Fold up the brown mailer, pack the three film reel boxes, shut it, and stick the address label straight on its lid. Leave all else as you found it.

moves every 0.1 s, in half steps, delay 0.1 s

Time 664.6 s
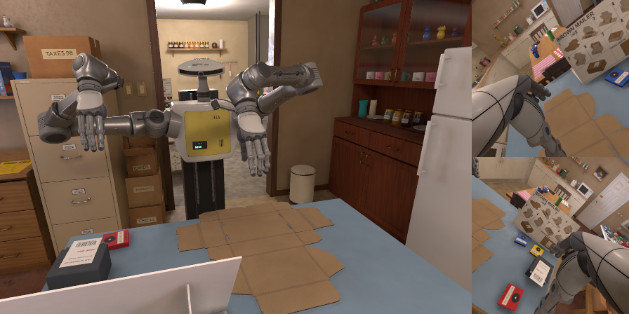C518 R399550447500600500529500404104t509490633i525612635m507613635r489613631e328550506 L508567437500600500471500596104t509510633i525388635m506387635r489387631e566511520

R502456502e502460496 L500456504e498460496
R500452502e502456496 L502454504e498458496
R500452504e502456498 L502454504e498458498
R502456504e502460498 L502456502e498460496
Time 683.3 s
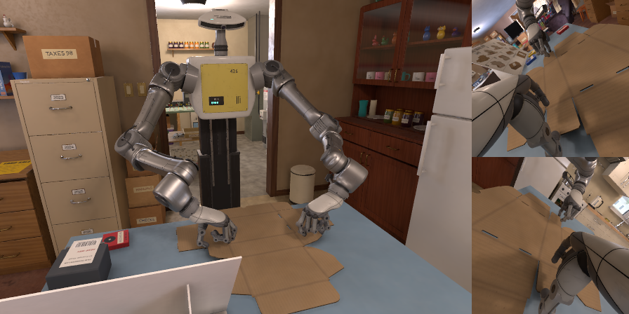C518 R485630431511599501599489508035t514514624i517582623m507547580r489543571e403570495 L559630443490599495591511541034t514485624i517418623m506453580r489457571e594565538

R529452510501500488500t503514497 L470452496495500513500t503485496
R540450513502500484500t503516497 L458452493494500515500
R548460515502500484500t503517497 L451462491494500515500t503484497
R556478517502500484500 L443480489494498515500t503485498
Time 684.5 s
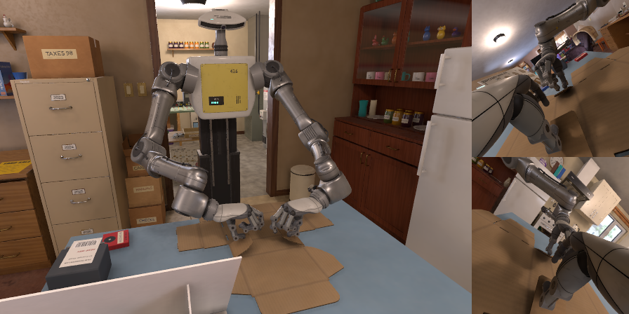C518 R511630438550586504586450507026t515522622i517582623m507547580r489543571e417580502 L533630436454586479579550536027t515479622i517418623m506453580r489457571e579575536

Rt499495501 L495512503
L499506504499500502500t499504502
R499500502501500502500 L501502504502500499500t499505502
R492478500500500516500t499495501 L509478504508500486500e529486501
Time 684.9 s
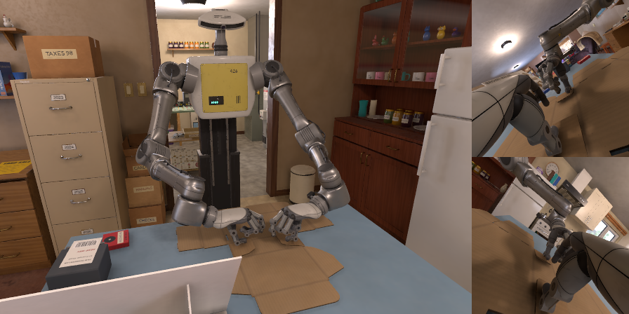C518 R511631438553585504585447507028t515521622i517582623m507547580r489543571e419580502 L533631436453585478578552535027t515479622i517418623m506453580r489457571e578575536

R478450496499502529500t499495501 L522448510513500473500
R459428499495502534500 L539426523514500469500t500504500
R441428505495500534500t500501500 L552426538514500469500t500500499
R425440511499500529500t501502499 L564440554511500474500t501497499
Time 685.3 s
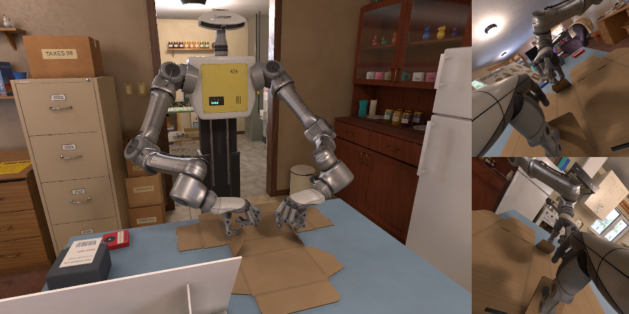C518 R502619438532595502595468508032t514517623i517582623m507547580r489543571e406574498 L541619440472595487587530540032t514484623i517418623m506453580r489457571e593569540

R412456514500500523500t501503499 L570458564509500480500
R404480520499498518500 L573482575508500486500
R401498523499498512500 L570498580507500489500
R398508525501500511500 L570510589506502493500
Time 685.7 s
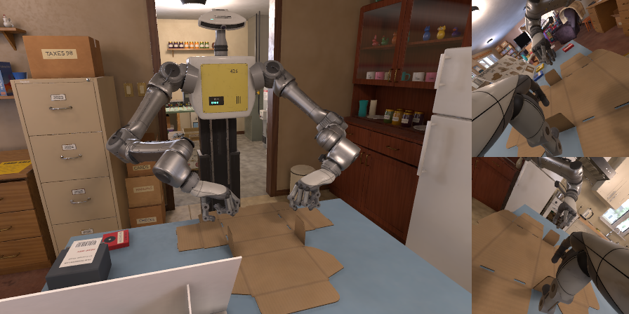C518 R482614441518598501598482508029t515520622i517582623m507547580r489543571e390569501 L556614455485598492589517542029t515481622i517418623m506453580r489457571e607565552

R398514527502500509500 L568514588503502495500
R398518527500500508500 L568518588503500495500
R403524524500498508500 L565524583506500493500
R417546515 L559546565
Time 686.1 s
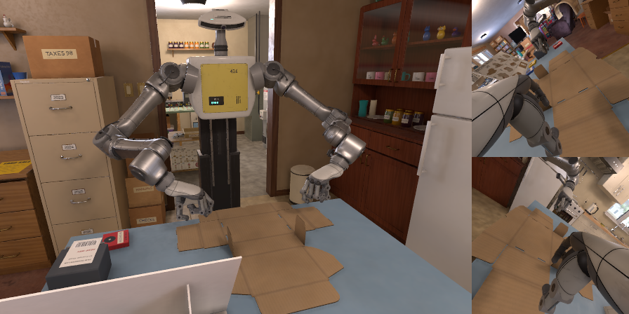C518 R461618446512599500599488508029t515520622i517582623m507547580r489543571e375567509 L571618473489599494590512542029t515481622i517418623m506453580r489457571e617564569

R436564506501500504500 L550564544503502497500
R465548501 L531548525
R487516501 L512518509
hold
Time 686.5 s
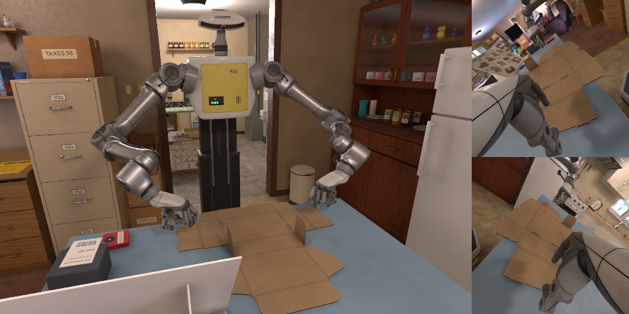C518 R452627447511599501599489508029t515520622i517582623m507547580r489543571e373568512 L578627479490599496591511541029t515481622i517418623m506453580r489457571e618565574

hold
hold
hold
R501530502 L494530498e490508489
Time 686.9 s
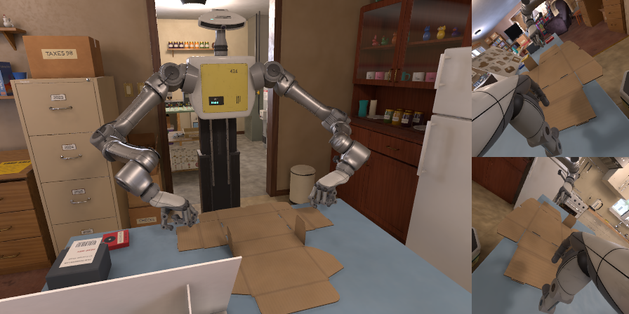C518 R452627447511599500599489508029t515520622i517582623m507547580r489543571e373568512 L578628479491599496591510541029t515481622i517418623m506453580r489457571e618565574

R503556505 L490556497
R503550505 L492548498
R502522501 L494520498
R501508502 L498508501
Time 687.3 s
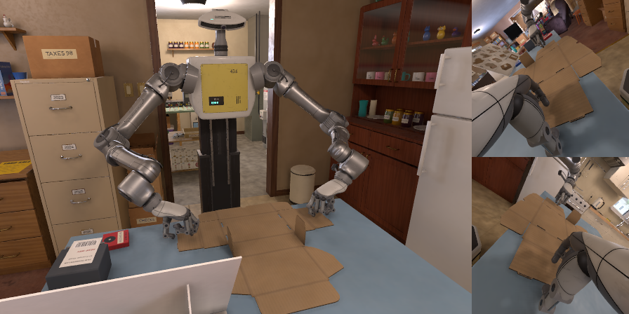C518 R453636447511599501599489508029t515520622i517582623m507547580r489543571e376572513 L577636479491599496591510541029t515481622i517418623m506453580r489457571e615568573

R503504505 L495506503
R509502506 L489504501
R517502507 L482504499
R521502506t500500501 L478504496t500499501
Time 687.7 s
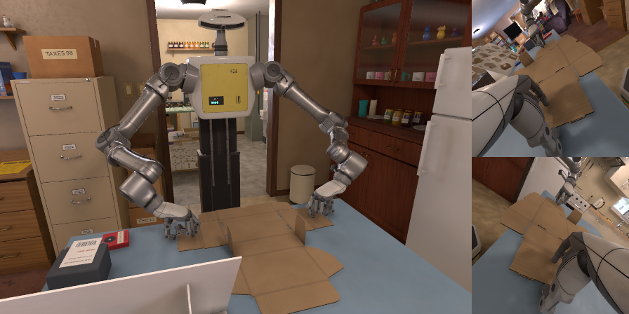C518 R455637448510599500599490508029t515519621i517582623m507547580r489543571e377572513 L575637478491600496591510541030t515481621i517418623m506453580r489457571e614569572

R519502505 L478504496
R513502506 L484504498
R508502502 L490502499t501494501
R506494502t501506501 L492496500t501491501
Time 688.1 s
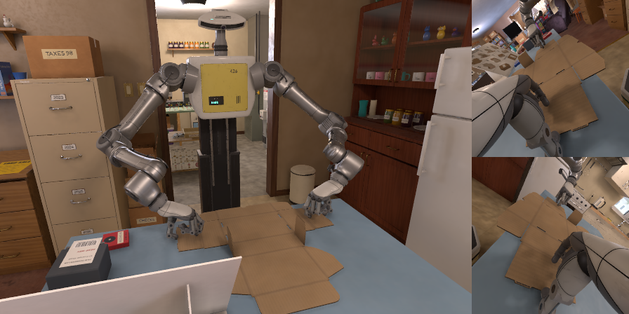C518 R457636449510600500599490508034t514514622i517582623m507547580r489543571e378573513 L573636478492600496591509541035t514487622i517418623m506453580r489457571e614569571

R505484503t501508501 L494488500t502490501
R505478503t502509500 L492480500t502489500
R507474504t502511499 L491474502t502488499
R509474506t502512498 L489472501t502487498
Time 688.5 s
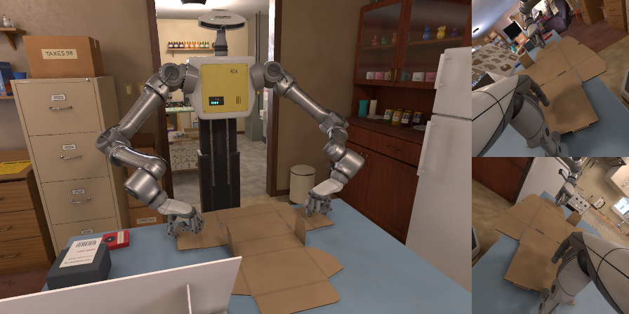C518 R457633448510600500599490508036t513513624i517582623m507547580r489543571e377572513 L572633477491600496591510541035t513486624i517418623m506453580r489457571e615568572

R511472507501500496500t502513498 L487472501499500504500t503486498
R515466506502500492500t503515497 L482466497496500507500t503485497
R523462508501500490500t503515497 L476460496496500509500t503484497
R529460510501500488500t503516496 L470460494495500511500t503483496
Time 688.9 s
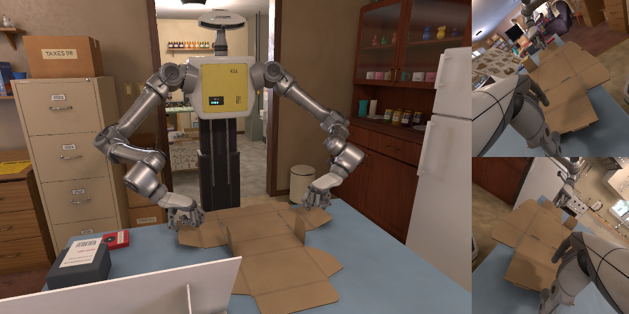C518 R459626449513599501599487508035t513513623i517582623m507547580r489543571e375570512 L571626477489599494590513541035t514486623i517418623m506453580r489457571e616567572

R534464511501500488500t503518497 L465464493495500511500t503482496
R540470513501500488500t503518497 L459472491497500512500t503482496
R540478513503500488500t503516498 L456478493497500512500t503483498
R527492509503500490500 L470490496497500510500
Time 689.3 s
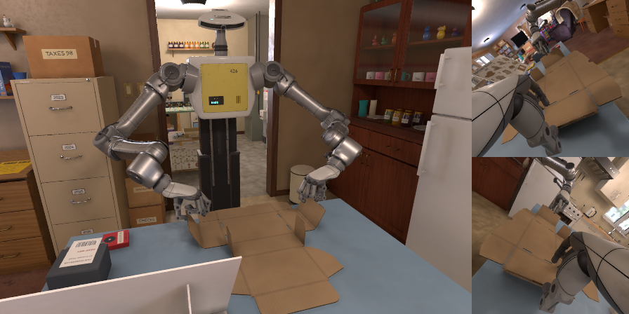C518 R466619451520598501598480508021t516528619i517582623m507547580r489543571e376570512 L564619475482598492589519541020t516472619i517418623m506453580r489457571e616567571

Rt501504501 Lt501496501
Rt500499502 Lt500502502
R496502501500502500500t499496502 L503504505500500500500t499505502
R466510495500502506500t499494503 L533512515502500494500t499507503
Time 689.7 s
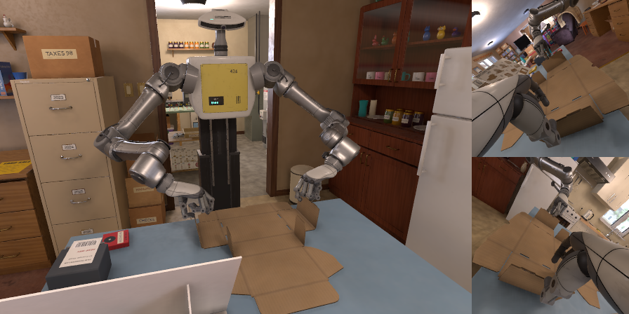C518 R466619451521598501597479507019t516529620i517582623m507547580r489543571e376571512 L563619475481598491589521541018t517470619i517418623m506453580r489457572e615567572

R433518495499500510500t499493503 L564520531505500489500t499508503
R420520514499500510500t499493503 L562520556505500489500t499508503
R426512538500500508500t499494501e448478534 L538510576504500493500t499506501
R451502568498500506500 L499500591502500494500
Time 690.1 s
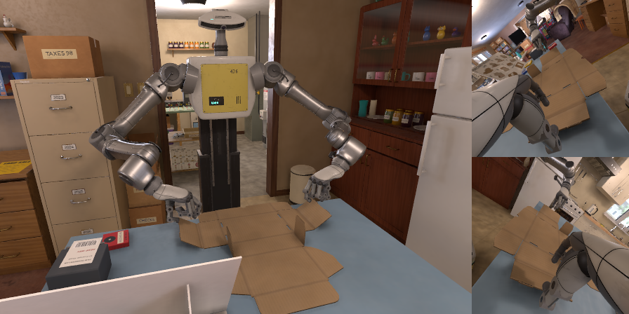C518 R452622453515599501599485507027t515522623i517582623m507547580r489543571e367567517 L574623485487599494590514541027t515479623i517418623m506453580r489457571e621564581

R477494587498500506500 L463494585502500494500
R492492595 L434502561
R501496591501500502500 L420514531502502499500
R528508576501500502500 L410524503
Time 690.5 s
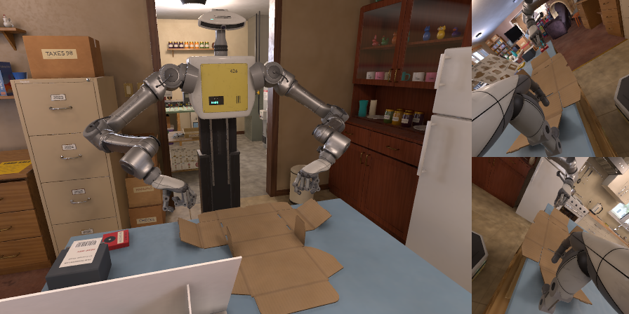C518 R449621472512599500599488507029t515520623i517582623m507547580r489543571e358565529 L562623499490599495591511541028t515480623i517418623m506453580r489457572e621566590

R555518558 L415528486
R575526538 L445518488500500500500
R578526527
R553516518 L499498502
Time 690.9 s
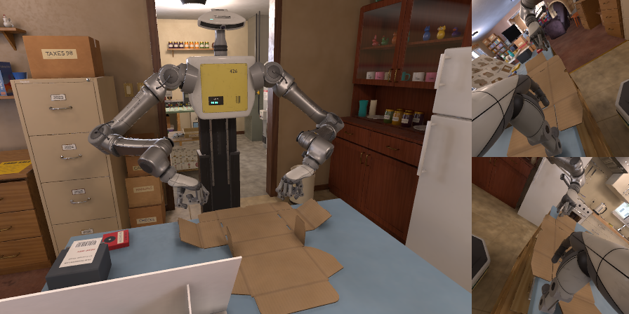C518 R464627482511599501599489507029t515520623i517582623m507547580r489544571e364573530 L551627496491599496591510541028t515480623i517418623m506453580r489457572e615572585

R520504509
hold
hold
hold
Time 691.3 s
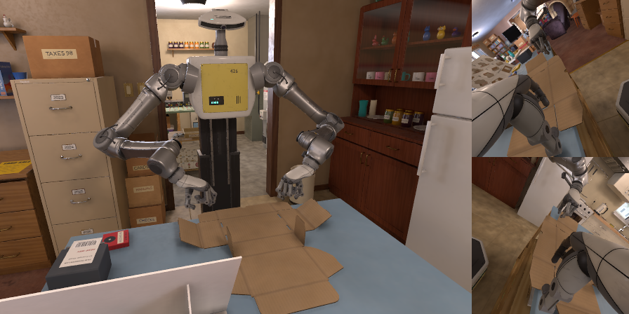C518 R465627482511599501599489507029t515520623i517582623m507547580r489544571e366575530 L551627496490599496591510541028t515480623i517418623m506453580r489457572e615572585

hold
R501530502 L494530500
R503556503 L490556499
R503548503 L490548499
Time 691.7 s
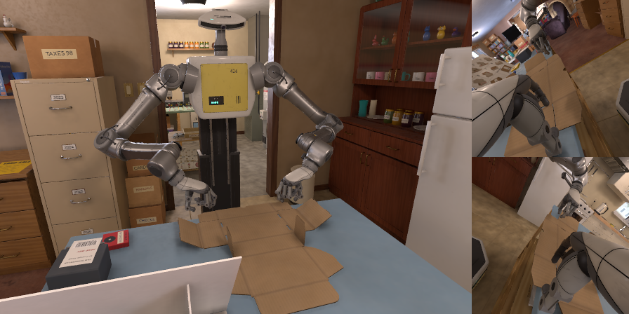C518 R466635482511599501599489507029t515520623i517582623m507547580r489544571e368577531 L550635496490599496591510541028t515480623i517418623m506453580r489457572e613575585

R501522502 L496522501
R501510502 L498510501
R503506503 L497508503
R509502504 L489506501
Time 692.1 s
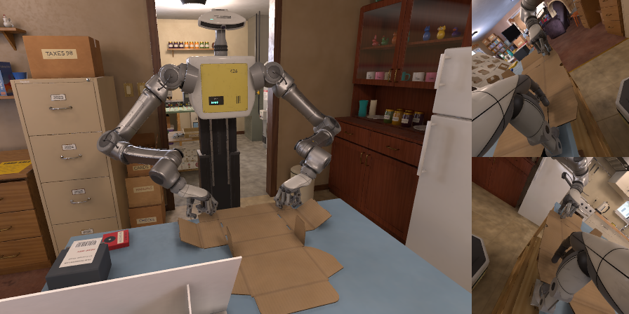C518 R466637483511599501599489507029t515520623i517582623m507547580r489543571e369578532 L549636496491599495591510541029t515481622i517418623m506453580r489457572e612576585

R514500504 L484504498
R515498504 L480504497
R515498504t500500499 L480504497
R511498505
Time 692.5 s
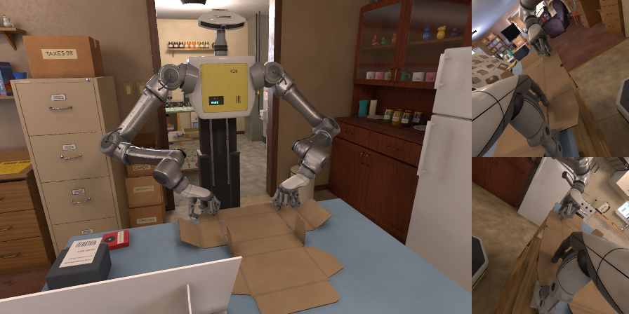C518 R469637483511599501599489507033t514516623i517582623m507547580r489543571e371580531 L546636495491600496591510541035t514486622i517418623m506453580r489457572e610577583

R507498504t501504499 L491504502t501493501
R505490503t501506499e504504499 L493496502t502490501
R505482503t501508500e502502499 L493488502t502489500
R505476503e501498496 L492480500t502488500
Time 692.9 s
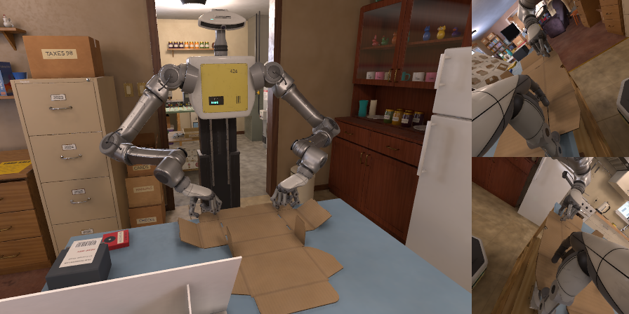C518 R470635483510599501599489507035t514513623i517582623m507547580r489543571e371580531 L546635495491600496591510541035t514486623i517418623m506453580r489457572e610577583

R505474503t502510499e502496494 L489474501t502487499
R507474506t502512498 L489474501t503486498
R511474507501500496500t502513498 L487474501499500504500
R519464507502500492500t503514498 L480462499498500508500t503485497
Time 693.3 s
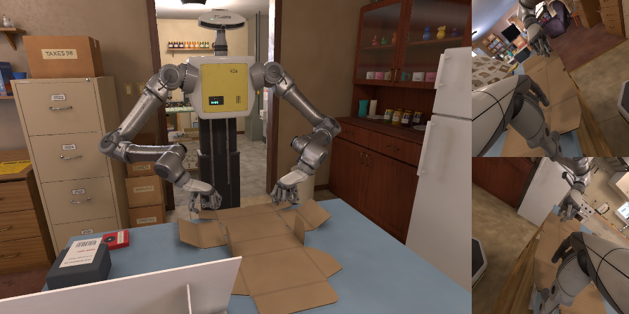C518 R471629483511599501599488507036t513513623i517582623m507547580r489544571e370579530 L545630495490599495591511541034t514486623i517418623m506453580r489457572e611576583

R527452509501500488500t503515498 L470452496495500511500t503484497
R536452512502500486500t503517498 L460452494495498513500t503482497
R546462514502498486500t503518498 L453462492494498515500t503482497
R550474513500500485500t501508499 L449474489494500515500t500498500
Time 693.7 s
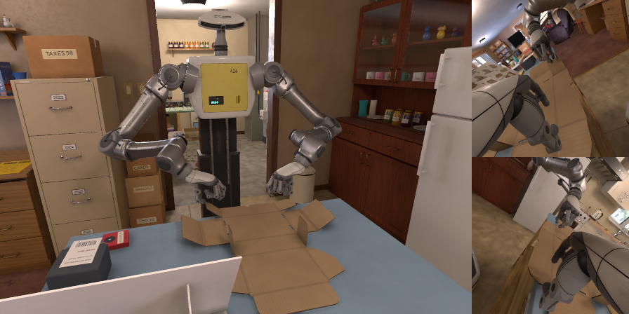C518 R477621485519598502598481508021t516528621i517582623m507547580r489543571e372579529 L537621493483598492589519541019t516470621i517418623m506453580r489457572e611576582

R552484516500500484500t499494501 L447486488494500515500t499508501
R551502518501500482500t498490501 L447502490492500516500t498510502
R549516517501500480500 L449516491491500518500t499507501
R545528516502500476500 L453528492490500522500
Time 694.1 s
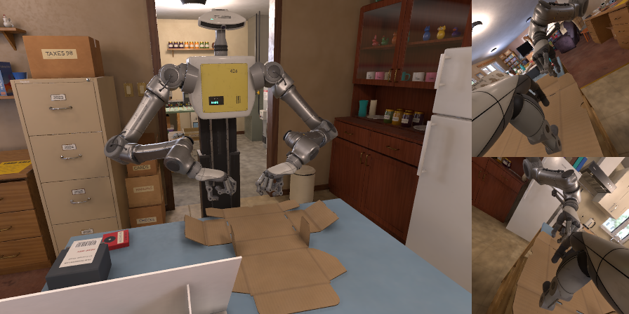C518 R490622489533594503594467507028t515521622i517582623m507547580r489543571e378585531 L525622490470594486586533539028t515479622i517418623m506453580r489457572e605582581

R540538513503500474500e525532529 L459538491490500524500
R529548510502500469500 L469546494487500527500
R521548508502502469500 L480548499487498527500
R509530504501502480500 L491530502492498516500
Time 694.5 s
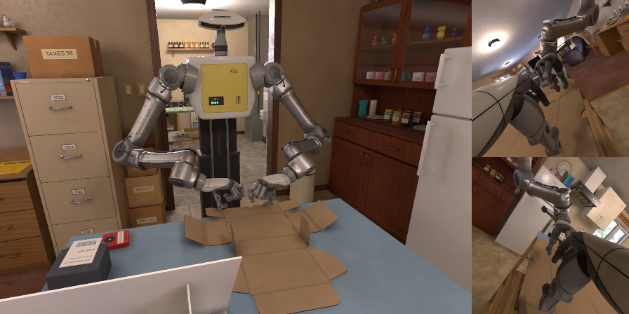C518 R497630490550586504586450506028t515520621i517582623m507547580r489544571e382590537 L518630488454586479579550536028t515480622i517418623m506453580r489457572e599587583

L496510501
Rt500499501
R498496501499500504500 L501494502501500498500
R488472499498498516500 L509474504506500487500
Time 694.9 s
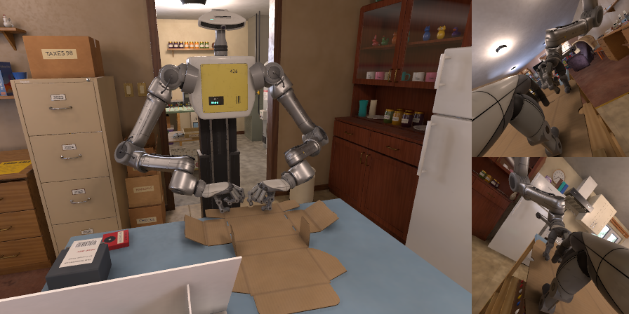C518 R497631490551586504586449506029t515520622i517582623m507547580r489544571e382591538 L518631488453586479578551536028t515480622i517418623m506453581r489457572e598588584

R477444494498498531500 L519450505510500476500e527474482
R460426479497500534500 L531432502514500471500e532466471
R445424467498502532500 L539428492514500471500
R432436453498500522500 L543432472510496476500
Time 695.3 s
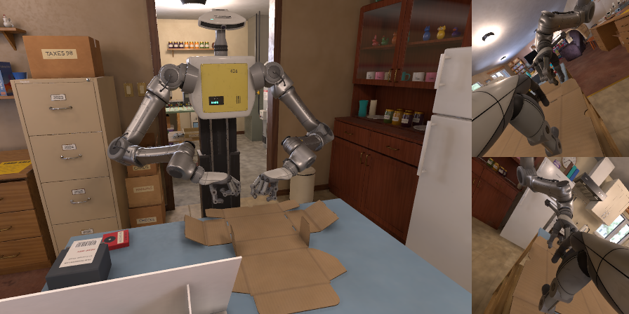C518 R488618486532595502594468507029t515519622i517582623m507547580r489544571e376583529 L525620488470594486586533539028t515480622i517418623m506453580r489457572e605581579

R425452441498498514500 L537442452508490484500
R419474429501494504500e462444465 L518466430504482491500
R418492425501492496500 L498488413502474494500
R417502422502492492500 L484500405501470498500
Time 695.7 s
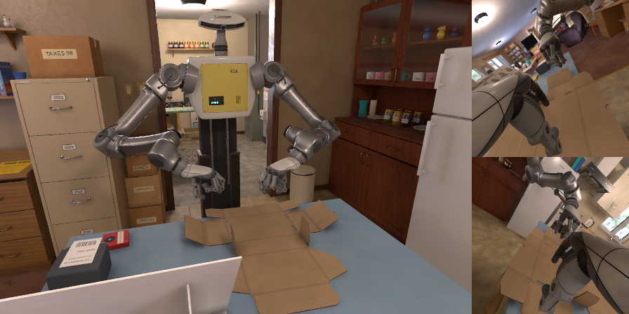C518 R469612470529596503595471511029t515519622i517582623m507547580r489544571e368571522 L529612471480597487581524553028t515480622i517418623m506453580r489457572e603578567

R417508422502494492500 L480504412500472500500
R419508423500494492500 L487502447498482499500
R426506429500494492500 L494500482
R455502457501496496500
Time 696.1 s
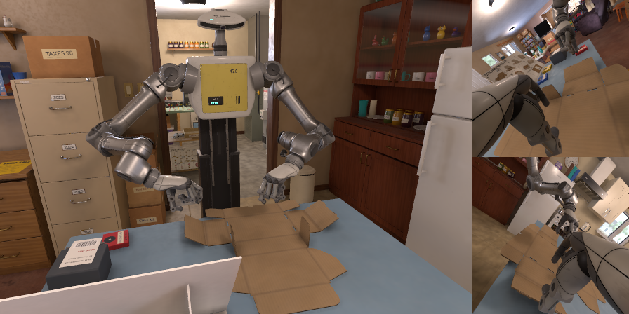C518 R455614455534594505593465515029t515519622i517582623m507547580r489543571e367566518 L527613461482597486575523562028t515480622i517418623m506453580r489457572e596581560

L501500504
hold
hold
hold
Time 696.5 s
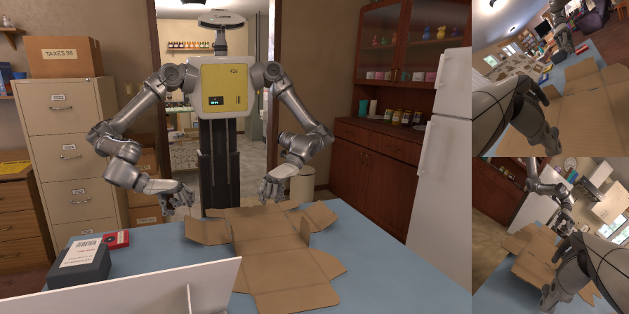C518 R453614453534594506593465515029t515519622i517582623m507547580r489544571e367566517 L527613461482597485575524562028t515480622i517418623m506453580r489457572e596581560

hold
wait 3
B500505497
R501500502 B501517487
B502531476
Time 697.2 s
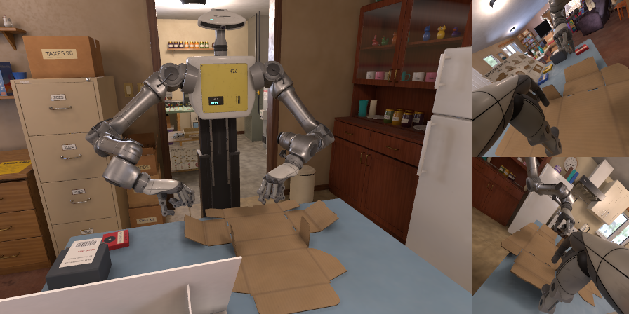C518 R452615454534594505593465514029t515519622i517582623m507547580r489544571e369566519 L527613461482597485576524560028t515480622i517418623m506453580r489457572e598581559

R509496504 L509498504 B502537471
B501531476
B500517488
hold
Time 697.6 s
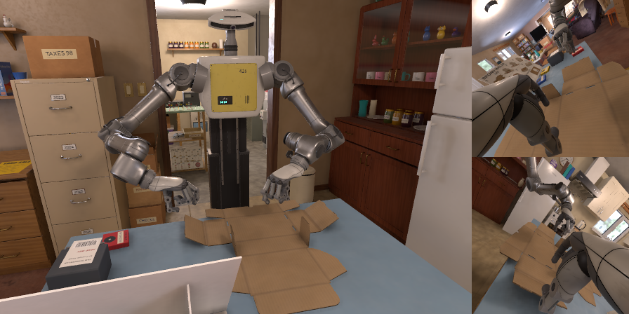C518 R457614459534594503594466508029t515519622i517582623m507547580r489543571e376566529 L532613461480597486579524556028t515480622i517418623m506453580r489457572e607581554

hold
hold
hold
hold
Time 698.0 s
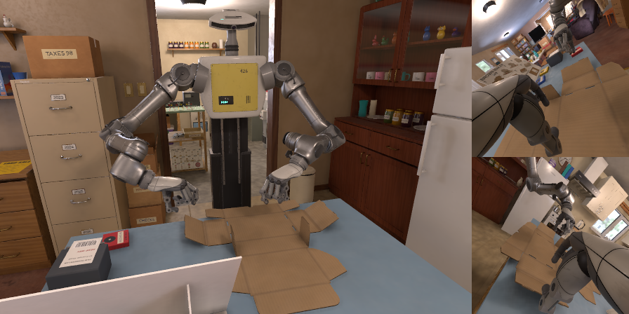C518 R455615459535594503593465507029t515519622i517582623m507547580r489543571e375566529 L530613461481597486580524555028t515480622i517418623m506453580r489457572e607581554

hold
hold
hold
hold
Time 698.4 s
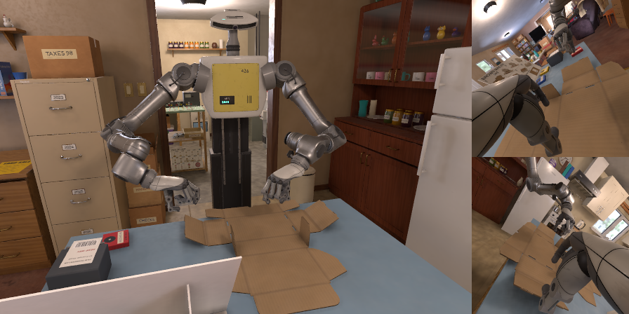C518 R456614459534594503594466508029t515519622i517582623m507547580r489544571e375566529 L531613461480597486580524556028t515480622i517418623m506453580r489457572e607581554

hold
R544496502500508502500 L527500531500506500500
R587494499500516502500 L550502560500514500500
R610492500499520504500 L564502573500518500500
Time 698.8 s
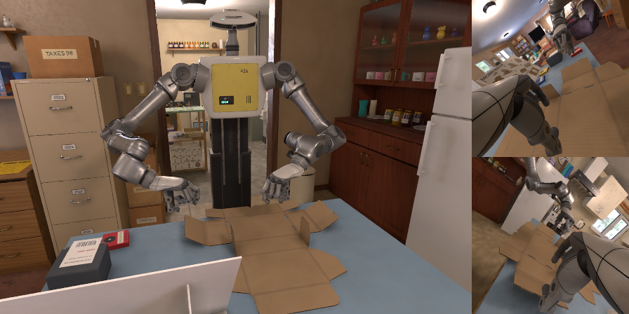C518 R461615458534594502594466504029t515519622i517582623m507547580r489544571e378568528 L533613465481597487581523553028t515480622i517418623m506453581r489457572e612579559

R610492500499522504500 L566502573502518500500
R606496499498522502500 L562504572502518498500
R606498499498520502500 L558506571502518498500
R606502501498520502500 L552518570502516500500
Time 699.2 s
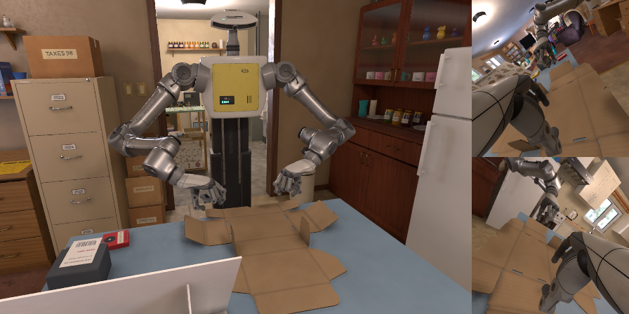C518 R486614457531595497594469488029t515519622i517582623m507547580r489544571e388574524 L548614481480597490588523541028t515480622i517418623m506453581r489457572e625572570

R605510503498520500500 L547534567502512500500
R605516505498518500500 L538554562502510502500
R603522506498518500500 L525568555
R601530506498518500500 L509578538500504502500
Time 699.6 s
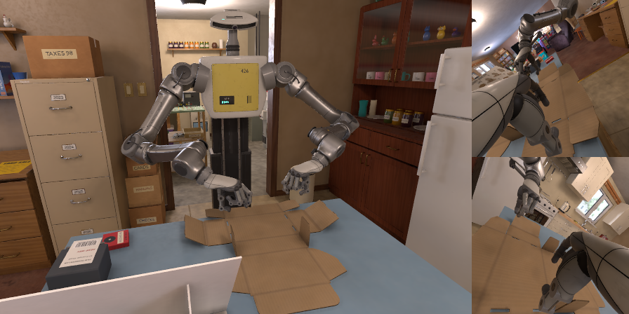C518 R508618458529595493592470476029t515519622i517582623m507547580r489544571e404584523 L556625494477597491591524535028t515480622i517418623m506453581r489457572e630571582

R594538507498516500500e598552522 L498578522
R570558506496512499500 L494550509
R540574505496508499500 L497516504
R518562503
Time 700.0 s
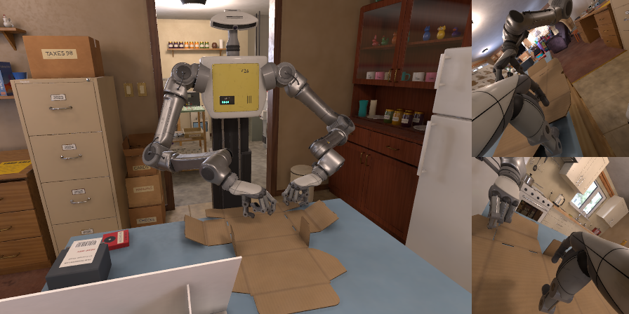C518 R522627458529595491590470469029t515519622i517582623m507547580r489544571e420592527 L556635497477597491591525534028t515480622i517418623m506453581r489457572e628574584

R506540503
R498526502 Lt500501500
R498524502 L496498501
R498524502 L488500498
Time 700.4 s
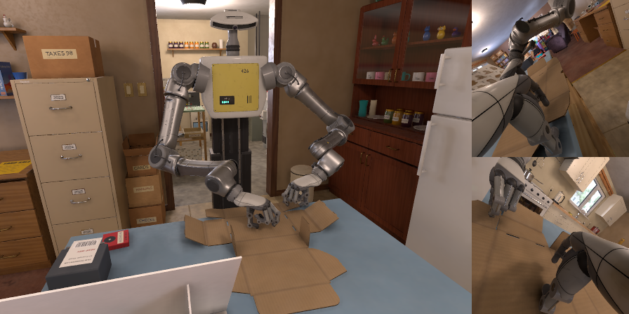C518 R523635458528595489590470468027t515521620i517582623m507547580r489543571e422593528 L555635497477597491591524534029t515481622i517418623m506453581r489457572e627574584

L483500495
Rt499497503 L479500492
Rt499496503 L477496494
Rt499495504 L478478496
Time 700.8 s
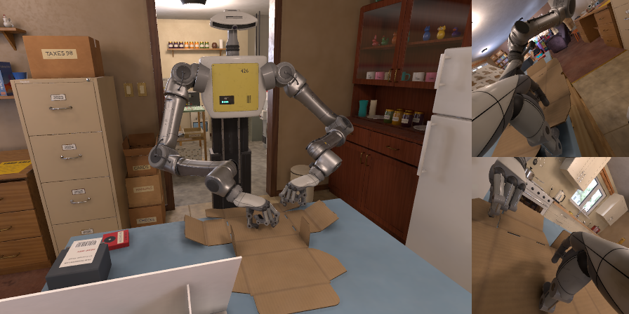C518 R523635458527596490590471468027t515522620i517582623m507547580r489544571e422593528 L551635496477597492591524534029t515481622i517418623m506453581r489457572e625576582

L482458497
Rt499494504 L478452496e499498492
Rt499494505 L470456495500500502500t500499500e494504489
Rt499494505 L463460493e489508484
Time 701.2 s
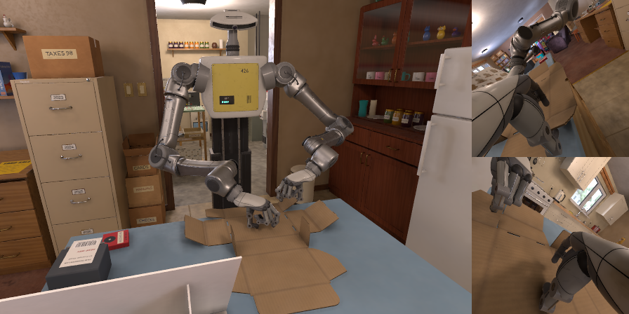C518 R523635458527596490590471468027t515521621i517582623m507547580r489543571e422593528 L547627495477597491591525534030t514481622i517418623m506453581r489457572e625576580

Rt499493505 L457466492500500502500
L451476491499500504500
Rt498492504 L449486489497500506500
L449496491496500511500
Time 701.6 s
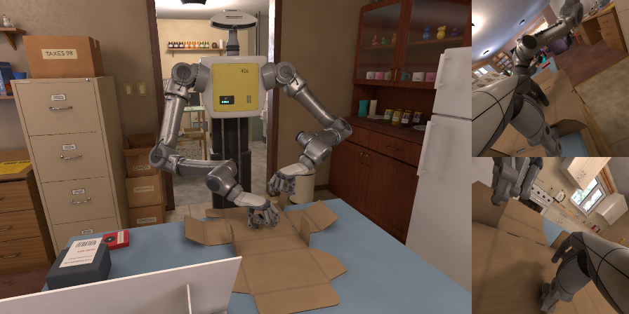C518 R523634458527596490590471468027t515521622i517582623m507547580r489544571e422593528 L538622494475596491590527534030t514481622i517418623m506453581r489457572e621579577

L451508491493500517500t500498500
R500524502t498492504 L459522493492500521500
L464534496492500523500
Rt498491503 L474544497491500525500
